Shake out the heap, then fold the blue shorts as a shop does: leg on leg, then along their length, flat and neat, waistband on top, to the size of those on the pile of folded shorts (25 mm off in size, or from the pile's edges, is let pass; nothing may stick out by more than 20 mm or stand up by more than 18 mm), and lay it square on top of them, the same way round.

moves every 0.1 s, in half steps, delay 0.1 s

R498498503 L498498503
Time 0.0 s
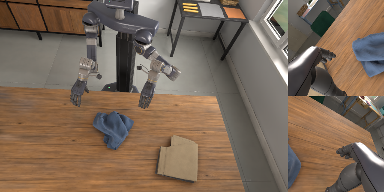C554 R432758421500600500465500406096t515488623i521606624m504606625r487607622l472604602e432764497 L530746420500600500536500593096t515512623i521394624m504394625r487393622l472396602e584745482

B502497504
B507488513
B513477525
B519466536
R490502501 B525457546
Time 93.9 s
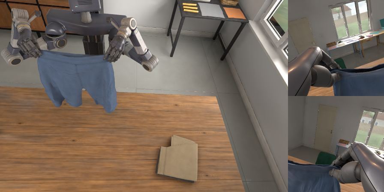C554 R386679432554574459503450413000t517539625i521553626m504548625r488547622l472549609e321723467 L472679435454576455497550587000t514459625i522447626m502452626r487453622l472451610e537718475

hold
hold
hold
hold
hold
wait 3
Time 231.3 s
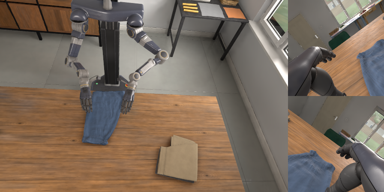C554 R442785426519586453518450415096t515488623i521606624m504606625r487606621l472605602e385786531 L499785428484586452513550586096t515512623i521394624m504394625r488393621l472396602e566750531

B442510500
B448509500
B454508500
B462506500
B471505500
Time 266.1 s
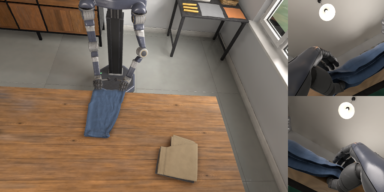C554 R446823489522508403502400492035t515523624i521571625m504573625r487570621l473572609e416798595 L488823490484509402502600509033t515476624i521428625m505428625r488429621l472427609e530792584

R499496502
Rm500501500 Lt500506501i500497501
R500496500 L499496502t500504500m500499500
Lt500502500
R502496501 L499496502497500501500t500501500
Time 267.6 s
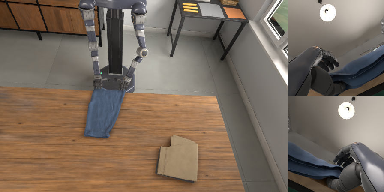C554 R446821488522508403502400492040t515519625i521574625m504574625r487575621l472577609e416798596 L488822490484508402501600508040t515481624i521426626m504425625r488425621l472423609e531792585

L500496500
R501496503 L500496500
L500494500497500501500
R500498500
Lt500497500
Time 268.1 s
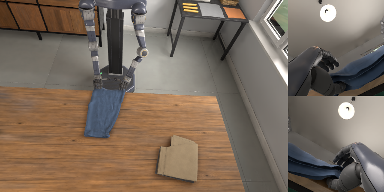C554 R446821488522508403502400492040t515519625i521574625m504574625r487575621l472577609e416798597 L487821490484508402501600507041t515482625i521426626m504425625r488425621l472423609e531792585

R499498502
Lt500496500
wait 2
Rt500506500i500496500m500495500r500495500l500496500 Lt499500499i500495499m500496500r500495500l500495500
L500498500t499511499i500487499m500487500r500487500l500487500
Ri500496500m500495500r500495500l500496500 L500500500t499521499i500481500m500481500r500482501l501485498
Rt500505500i500496500m500495500r500495500l500495500 L501502503t500523499r500485500
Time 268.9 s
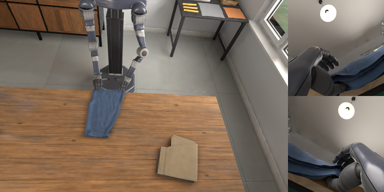C554 R446821488522508403502400492034t515523625i521572625m504571625r487571621l472574609e416798597 L487821490484507402501600507047t515483624i521421625m504421625r488421621l472417610e531792585

R500498500498500499500t500505500i500496500m500495500r500495500 L501504505t500518499l500494498
Ri500496500m500495500r500495500l500495500 L499506506t501504500
R498496499t500506500i500496500m500495500r500495500l500495500 L500506504t500497501r500499500
Rt500506499i500496500m500495500r500495500l500494500 L501506503500498500500
Rt499507499i500496500m500495500r500495500l500494500 L500506500
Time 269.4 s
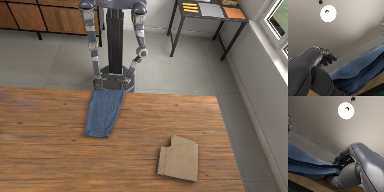C554 R446821488522507403501400493023t516527625i521566625m504564625r487564621l472567609e416798597 L488823490484507402501600507083t515504624i521406626m504406625r488406622l472405607e530792584

Rt499507499i500496500m500495500r500495500l500494500 L501506498t500498500
Ri500496500m500495500r500495500l500494500 L502506497
Rt500505500i500496500m500495500r500495500l500494500 L503502495
Rt500505500i500496500m500495500r500495500l500494500 L501498494
Rt500506499i500496500m500494499r500495500l500494500 L502498492
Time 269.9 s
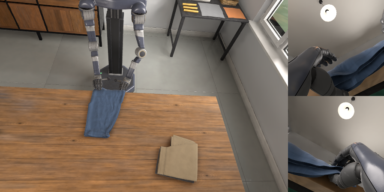C554 R446821488522508403501400493011t515532625i521560625m504557626r487557622l472558610e416798597 L488825489485507401501600507079t515501624i521406626m504406625r488405622l472405607e527792582

Rt500508499i500495500m500494499r500495500l501494500 L501498491
Ri500495500m500493499r500494500l501494500 L501498491
Rt499507500i500495500m500493499r500494499 L501498491
Rt499508500i500494500m500498499 L501498491
Rt500509499i500494499m500499498 L501498491
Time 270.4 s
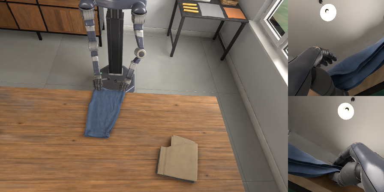C554 R446821489522507403501400493004t515535626i521555626m504553627r487551623l473549610e416798597 L488824487485507401501600507079t515500624i521406626m504406625r488405622l472405607e525791580

Rt500510498i500493498r501496499 L500498493
Rt502524491i499488495m501490496r502495498 L501498494
Rt504539481i498480491m501486494r502493497 L502498497
Rt506549470i497474486m501483491r502491496 L501496498
Rt506548471r501492496 L500494500
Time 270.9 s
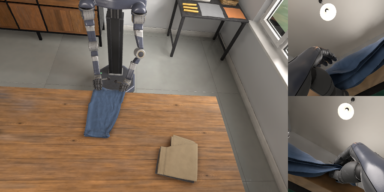C554 R446820489522507403502400493001t516537626i521554626m504553627r487551623l473549610e416798597 L489824485485507401501600507079t515501624i521406626m504406625r488405622l472405607e524790578

Rm502484491 L500492500
L500492500
Rr502494497 L499492502
L499492502
hold
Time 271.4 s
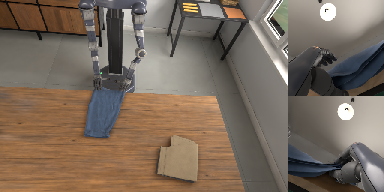C554 R446820489522506403502400494000t516538626i522554626m504552626r487548622l473549610e416798597 L489822484485507401501600507079t515501624i521406626m504406625r488405622l472405607e527790579

L500496500
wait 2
Lt500497500
hold
L499498502t501496501
L500498504
hold
L500498504t500495501
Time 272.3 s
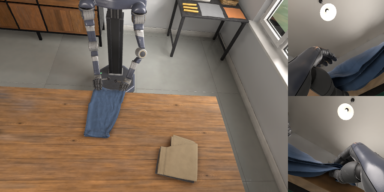C554 R446820489522506403502400494000t516538626i522554626m503552626r488548622l473549610e416798597 L489822485485507401501600507081t515503624i521406626m504406625r488405622l472405607e528790580

L499498506
L499498506t500494501
L499498506498502499500t500496501m500501501l500501500
L499498506t500497500m500501500r500506500l500504502
L500496504t500486501i500506501m500504500
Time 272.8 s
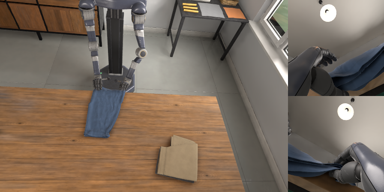C554 R446820489522506403502400494000t516538626i522554626m503552626r488548622l473549610e416798597 L488822486484506401502600506081t515502625i521406626m504406625r488405622l472407608e528791581

L499496506t500501500i500503500r500503500l500499500
L499498506t500486501i500506500m500504500r500502500l500501500
L499496506t501468499i500513500m500507500r500502500
L499498506t500493501i500501500m500502500l500502501
L499494506499500502500t501477500i500508500m500507500r500505500l500502500
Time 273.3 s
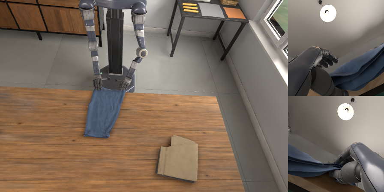C554 R446820489522506403502400494000t516538626i522554626m503552626r488548622l473549610e416798597 L488822487484507402502600507068t515498625i521417626m504413625r488412622l473413610e529791582

L499490506t500498499i500492499m500496500r500497500l499496499
L500494507l500495498
L500494504t500500499i500498499m500498500r500501500l500497499
L501500503t500501500i500511500m500512500r500512500l500511501
L498500503m500512500r500512500l499511500
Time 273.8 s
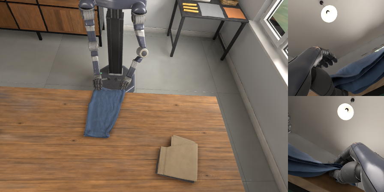C554 R446820489522506403502400494000t516538626i522554626m503552626r488548622l473549610e416798597 L488820489484506401501600506071t515498624i521413625m504412625r488412622l473411609e531791584

L498498503i500512500m500512500r500512500
L498498503t500489501i500501500m500499500r500504500l500503499
L498498503t501473499i500507499m500502499r500502500l500502500
Lt500491500i500502500m500504500r500502500l500504500
Lt500490500m500505500
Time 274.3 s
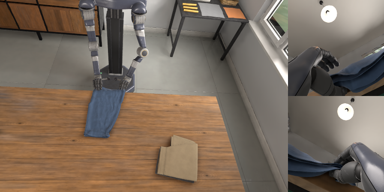C554 R446820489522506403502400494000t516538626i522554626m503552626r488548622l473549610e416798597 L488820490484506402501600506046t515486625i521427625m504423625r488425622l472422609e531792585

Lt500496500
Lt501486498i500506499m500501499r500505500l500505500
L500498500t502471493i500515497m500506498r500506500l500505500
Lt503465489i500520495m500509498r500506500l500506500
Lt499507502i500494501m500499501r500497500l500497500
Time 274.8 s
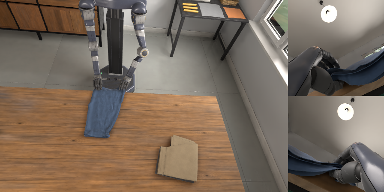C554 R446820489522506403502400494000t516538626i522554626m503552626r488548622l473549610e416798597 L488820490484506401501600506017t516466621i521437624m504430624r488431622l472429609e532792585

Lt498520505
Lt498525505i500485502
Lt499513502i500495501
Lt499507501i500499500
hold
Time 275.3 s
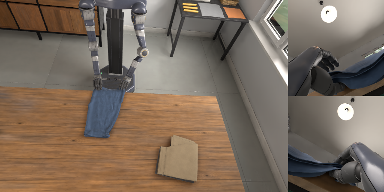C554 R446820489522506403502400494000t516538626i522554626m503552626r488548622l473549610e416798597 L488820490484506402501600506038t515481625i521427626m504428625r488427622l472425609e532792585

Lt500502500i500501500
hold
Lt500501500
Lt500500499
Lt500495500i500506500m500505500r500506500l500506500
Lt500494500
Lt500495500i500506500m500505500
L500498500t500494500i500506500m500505500r500506500l500505500
Lt500494500i500506500m500505500r500506500l500505500
